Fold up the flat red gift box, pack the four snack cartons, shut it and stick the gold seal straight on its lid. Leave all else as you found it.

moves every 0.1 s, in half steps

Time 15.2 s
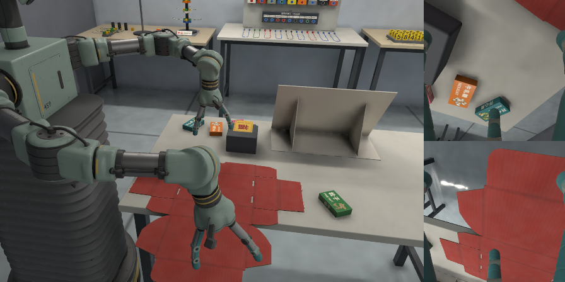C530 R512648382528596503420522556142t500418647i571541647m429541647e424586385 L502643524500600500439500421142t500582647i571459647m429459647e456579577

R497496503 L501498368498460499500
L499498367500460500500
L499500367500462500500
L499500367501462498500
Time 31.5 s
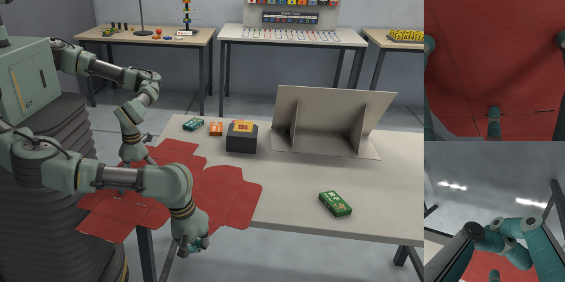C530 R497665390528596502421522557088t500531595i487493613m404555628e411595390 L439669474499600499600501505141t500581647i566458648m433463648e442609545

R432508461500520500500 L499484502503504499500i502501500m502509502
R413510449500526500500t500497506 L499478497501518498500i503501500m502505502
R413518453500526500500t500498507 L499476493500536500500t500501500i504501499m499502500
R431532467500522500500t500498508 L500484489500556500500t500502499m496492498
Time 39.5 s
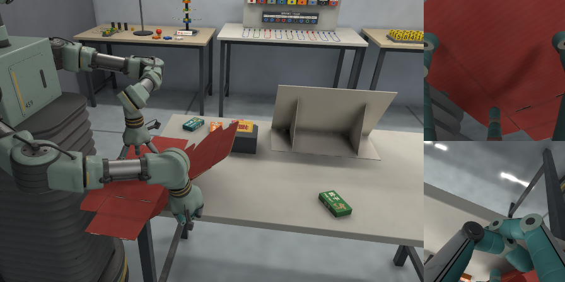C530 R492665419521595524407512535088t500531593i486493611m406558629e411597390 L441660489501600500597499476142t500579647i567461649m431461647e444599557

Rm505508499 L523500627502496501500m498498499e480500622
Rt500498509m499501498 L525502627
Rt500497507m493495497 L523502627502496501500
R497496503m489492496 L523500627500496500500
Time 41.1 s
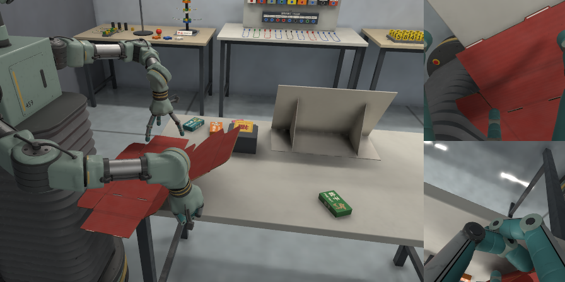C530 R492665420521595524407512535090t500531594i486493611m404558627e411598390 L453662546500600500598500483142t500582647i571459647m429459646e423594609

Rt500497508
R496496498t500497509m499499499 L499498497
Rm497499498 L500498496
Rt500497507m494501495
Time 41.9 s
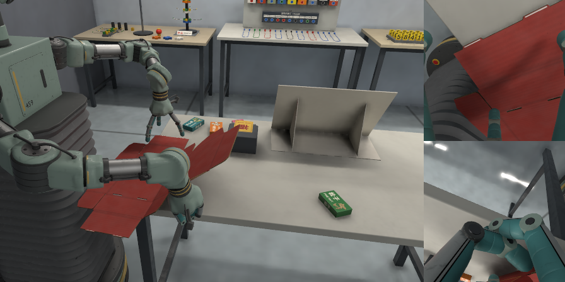C530 R492665420521595524407512535093t500531593i486493611m398558623e411597390 L454662545500600500598500483142t500582647i571459647m429459646e424594609

Rm505502503 L499504502500502500500
Rt500497507m504502502 L502520510500508500500
Rm500501500 L505534515500512500500
Rt500497508m496500496 L505538515502512501500
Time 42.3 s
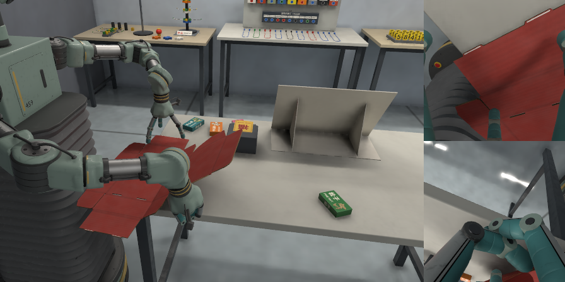C530 R492665420521595524407512535089t500531593i486493611m405558628e411597390 L454665547500600500598500478142t500582647i571459647m429459646e423596609

Rt500498509 L502534510
Rm494497496 L500528504501504503500
R496498498t500497508m494497496 L499526502
Rm495500496 L497528501500500504500
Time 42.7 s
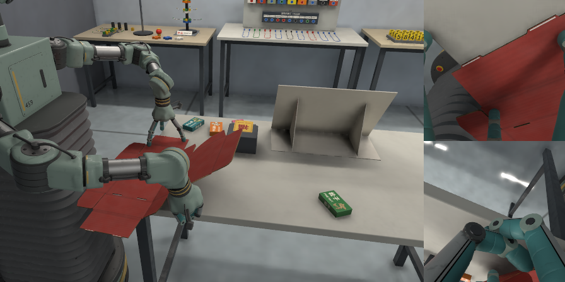C530 R491665420521595524407512535090t500531593i486493611m402553628e411597390 L455669548500600500597500476142t500583647i571459647m429459646e423598609

R490498502m497503496 L497532501
R475494509504500502500t500497509m500506497 L497532501t500499500
R457492515505500504500m502506498
R445488518507498505500m504506500
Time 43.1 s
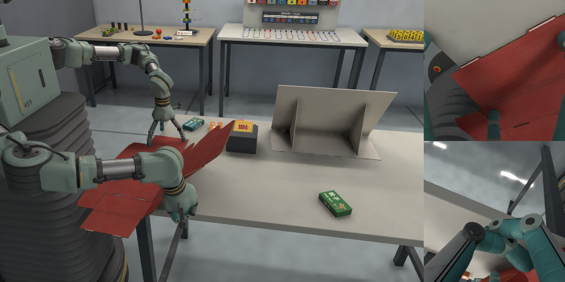C530 R488664420521594525407511535091t500531593i486493611m402558626e409597388 L455669547501600498597499476142t500582646i571458646m429458646e422598610

R443484522506496507500t500497507m505503501 L496530500m501502501
R450480527501490507500m505499503
R456476532495486507500t500497508m503494504 Lm501503502
R463474537489480506500t500497509m496492501
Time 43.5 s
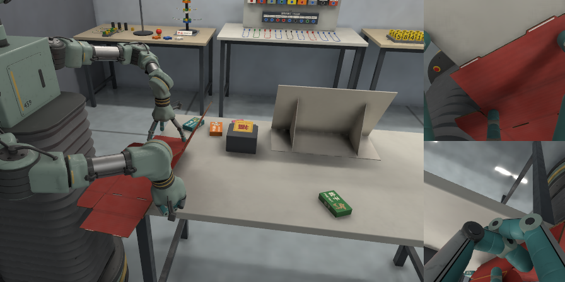C530 R479661424516595527405507532086t500531593i486493611m409557631e405596383 L455669547501600498597499476142t500582646i572458646m429457646e422599610

R465472542484478508500m489493495 Lm501504502
R466472544480476511500t500497507m489495494 Li499502501
R466474544474476515500m491501493 Lm501505501
R463476541469480513500m496509494 Li498502501
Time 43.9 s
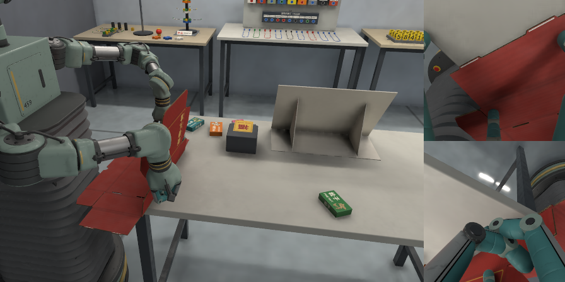C530 R473657431508598519402504519089t500531593i486493611m399547628e408590385 L455669547501600498597499476142t500582646i572458646m429457646e422599610

R460478540463484511500m500514494 Lt500499501
R459482535459488505500m502513496 Lm501506501
R461488531460490498500t500497508m503512496
R468494526463490491500t500497509m506510499 Li498503502m501506502
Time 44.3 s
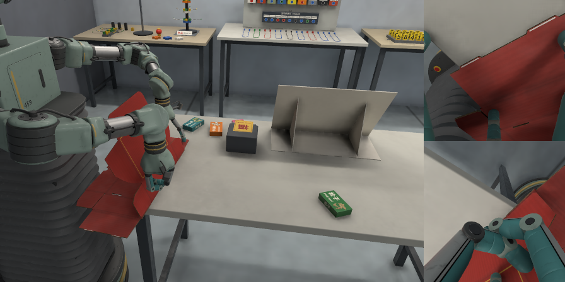C530 R466654437504600494401504510091t500531593i486493611m403561625e413582392 L455669547501600498597499476142t500583646i572458646m429458646e422598610

R474500522464492487500m507505502 Lm501506502
R480506516463494485500t500497508m506498505 Lt500498501
R486508512466496484500m501489505 Lm501507502
R490512509471498486500t500497508m498486504 Li497503501
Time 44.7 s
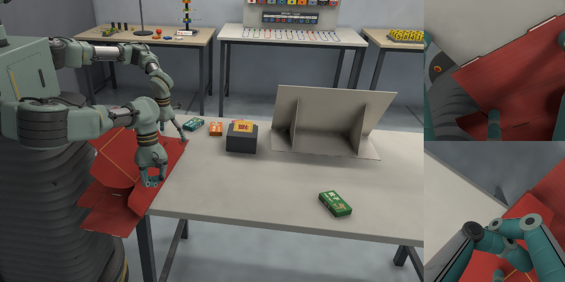C530 R462654439512596476401514505089t500531593i486493611m408561628e417578398 L455669547500600498597499476142t500583646i572459647m429458646e422598609

R494514504479500489500t500498509m495488501
R497528501482502490500m493490499 Lt500497502m502507502
R500538500482502492500t500497508m490491497
R499544502480504492500m489492495 Lt500496502
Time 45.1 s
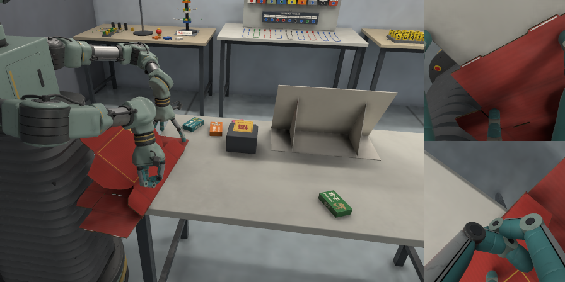C530 R462655439515595472401516503090t500531593i486493611m401552627e418577399 L455669547500600498597499476142t500584646i571459646m429459647e422599609

R498538504480502492500t500497508m492498494
R492534503482500492500t500497509m502506499 Lt500496501
R490532502483498493500m509509504 Lt500496501
R493526501m510508506
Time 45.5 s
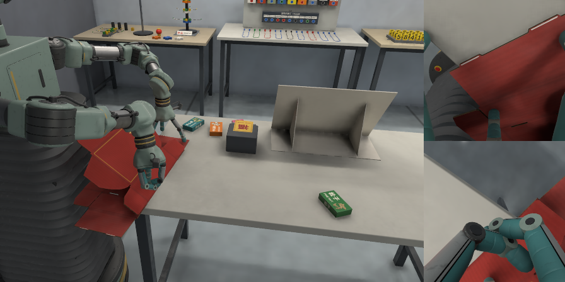C530 R462658439518593468402520505095t500531593i486493611m393553620e419579401 L455669547500600498597499475142t500584646i572458646m429458646e422599609

R492524499484498498500t500497507m511507506 Lt500494502
Rm511508506 Li496503502
Rt500497508 Lt500493502i496504502m502508502
Rt500497509m511508505
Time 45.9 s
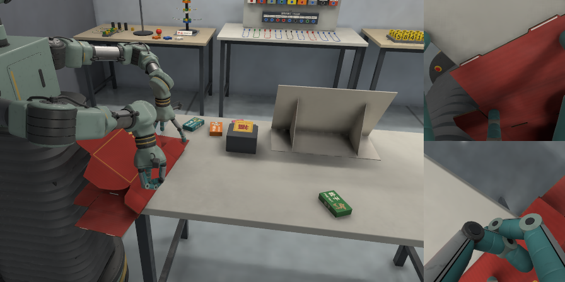C530 R463658440517593468402520507094t500531593i486493611m395557620e419579402 L455669547500600498597499475142t500584645i572458646m428458646e422598609

Rm511508505 Lt500493503
Rt500497508m511508505 Lt500492504
Rm511508505 Li496505503m503509503
Rt500497508 Lt500491504i495505503
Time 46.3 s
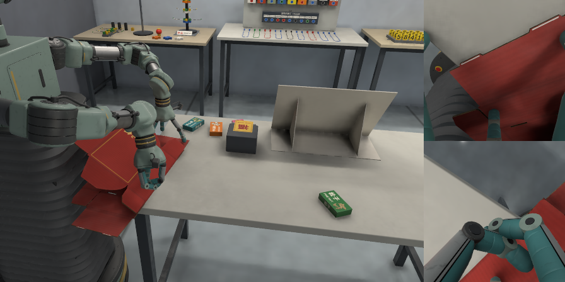C530 R462658440517593468402520507094t500531593i486493611m398561620e419579402 L455669547500600498597499474142t500584646i572458646m429458646e422598609

Rt500497509m508503505 Lt500490504
Rm507501505 Li495506503
Rt500497508m505499506 Lt500489503
R492520494m504497506 Lm503510502
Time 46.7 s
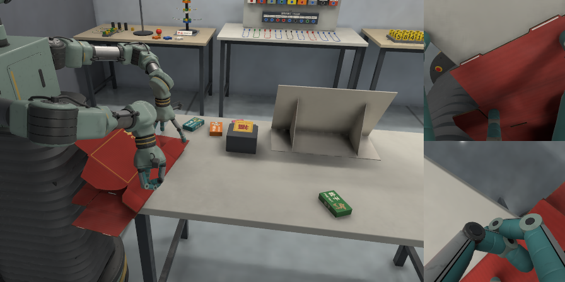C530 R462658440517593468402520507095t500531593i486493611m398561620e419579402 L455669547500600498597499474142t500584646i572458646m429458647e422598609

Rt500497508m504495506 Li494506503
Rt500497509m504496506 Lt500488504i494507503
Rm503498505
Rt500497508m504500505 Lt500487505
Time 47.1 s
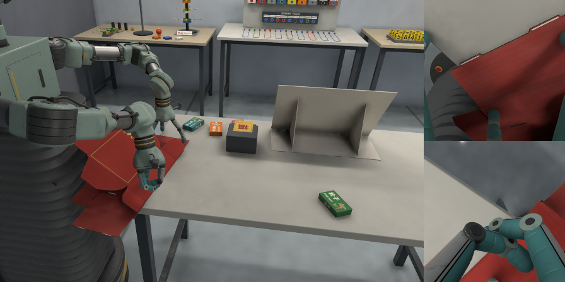C530 R462659439517593467402520505095t500531593i486493611m394558618e419579402 L455669547500600498597499474142t500584645i572458646m429458646e422598609

Rm506503505
Rt500497508m509505506 Lt500486505i494507503m503511503
Rt500497509m510507505
Rm510508505 Lt500485505i493507503
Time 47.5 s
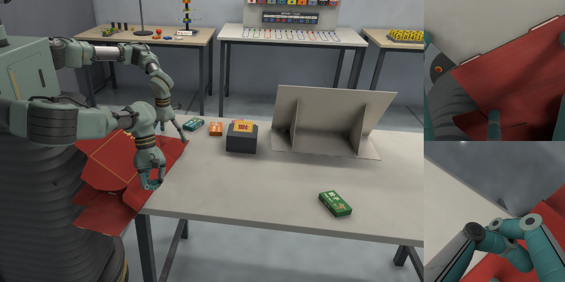C530 R462658440517593467402520506095t500531593i486493611m396560619e419579402 L455669547500600498597499474142t500584646i572458646m428458646e422598609

Rt500497508m510508505 Lm504511504
Rm510506505
Rt500497508m508503505 Lt500485505i493507503m504512504
Rt500497509m506500506 Lt500485505
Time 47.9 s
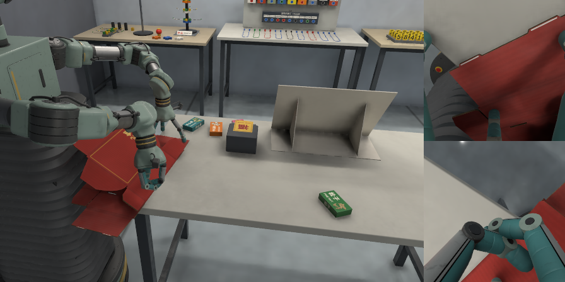C530 R462658440517593467402520507095t500531593i486493611m398563619e420579403 L455669547500600498597499474142t500583646i571459646m428458647e423598609

Rm505497506
Rt500497508m503495506 Lt500484504i494507503m505512503
Rm502494506
Rm503494506
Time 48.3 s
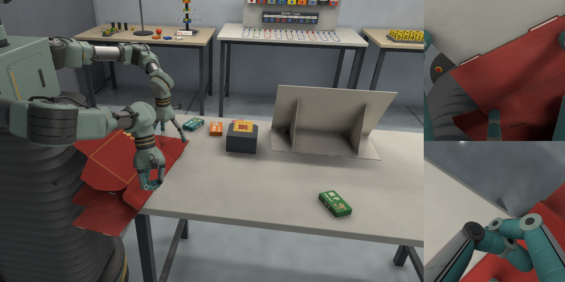C530 R462659439517593467402520506096t500531593i486493611m394558618e419579402 L455669547500600498597499474142t500583646i571459646m428458646e423598609

Rt500497509m504497506 Lt500483505m505513503
Rm505500505
Rt500497508m507504505
Rm509507505 Lm506513503
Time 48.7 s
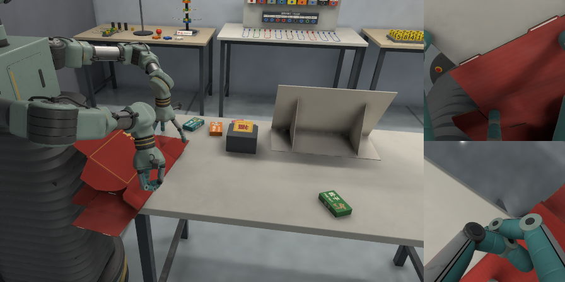C530 R462659439517593467402520505096t500531593i486493611m394558618e419579402 L455669547500600498597499474142t500583646i571460646m428458646e423598609

Rt500497508m510508505 Lt500482505
Rt500497509m510508505 Lt500482506m506513504
R493514497m510507505
R495496496495492502500t500497508m508505505 Lm507513505
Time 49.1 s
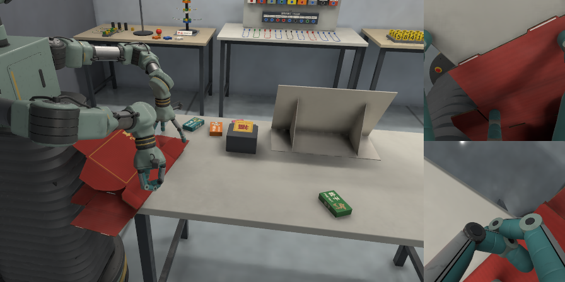C530 R462659440517593466402520506096t500532593i486493611m397564617e420579403 L455669547501600498597499474142t500582647i571460646m428459646e423598609

R503474493504492506500m506501506 Li493506503m507513504
R514468486517492511500m503497505
R530470484528494516500t500497509m500490505 Lt500482505i493505504m508513504
R542484476535498519500m498487504
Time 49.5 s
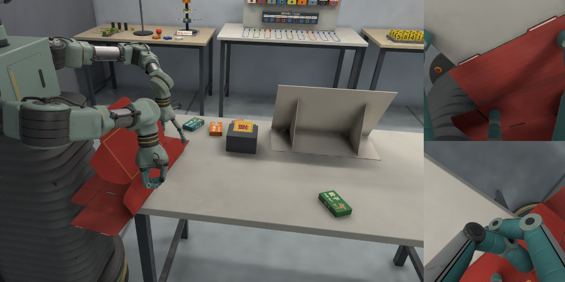C530 R464655438511597477401512506092t500531593i486493611m401558625e417578399 L455669547501600498597499474142t500582647i571460647m428459646e422598609

R552496470540504519500t500497508m498486504
R553510457539512516500m500497502 Li493505503
R549520445536520513500t500497508m501504499 L493530506
R545530434530526510500t500497509m502506499 L493510506t500483504m509513504
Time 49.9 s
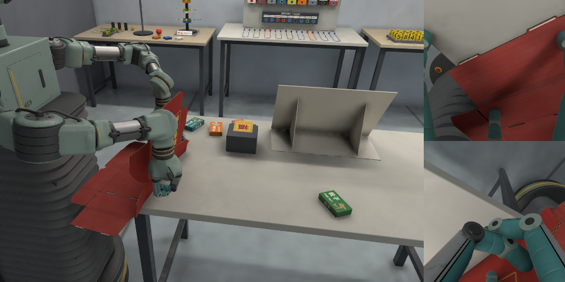C530 R471656432501600497401502512091t500531593i486492611m400552627e415583394 L455669547501600498597499474142t500582647i571460647m428459646e423598609

R540536430527530509500m502504500 L491484505505496504500i493504502
R527530446519524506500t500497508m497504496 L486466486i494504502
R512514470512514503500 L480454459502496501500t500489503i498501500m506507503
Rm498502497 L473458419t500504499i504497498m498494499
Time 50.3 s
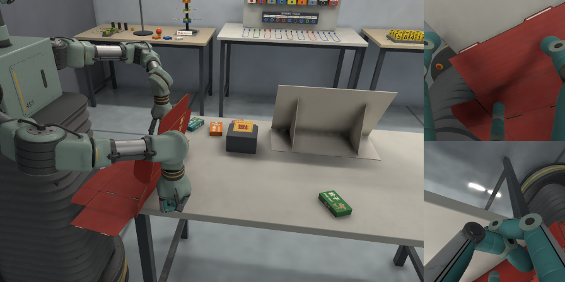C530 R477661423497599510404495526091t500531593i486493611m402556627e413589392 L454664544500600500597500476125t500566651i565464649m436472650e424596608

Rt500497509m499501498 L467470393t500513497i506496498m494489497
Rm499501498 L465488377t500514496i505496498m494489497
Rm497502496 L464494372t500510497m495493497
R498500499t500496507 L464496372i501499499
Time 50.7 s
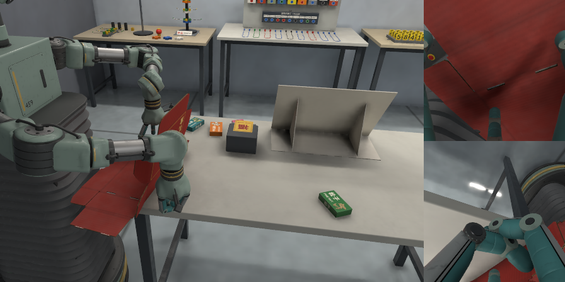C530 R477661423497599510404495527090t500532593i486493611m404556629e413589392 L448662524500600500597500476142t500581647i570460647m430460647e433597595

L462496372
Rt500496508 L464496372
Rt500497509 L464496372
L464494372
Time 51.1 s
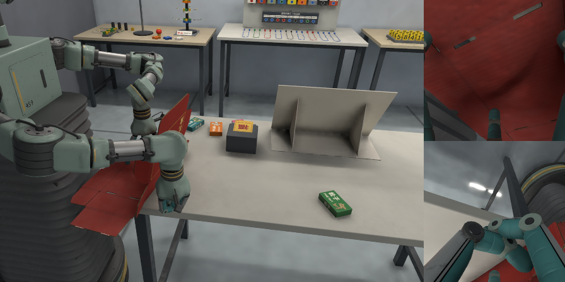C530 R477661423498599510404495527090t500531593i486492611m403556628e413589392 L442662502500600500597500476142t500582647i571459647m429459646e441600575

L464494372
Rt500497508 L464494372
L465496377
Rt500497508 L471496408
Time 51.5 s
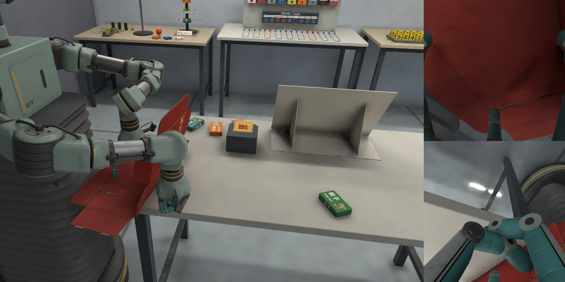C530 R477661422498599510404495527090t500531593i486492611m403556628e413589392 L436661480500600500597500476142t500582647i571459647m429459646e444601553

Rt500497509 L482498449
hold
Rt500497508
hold
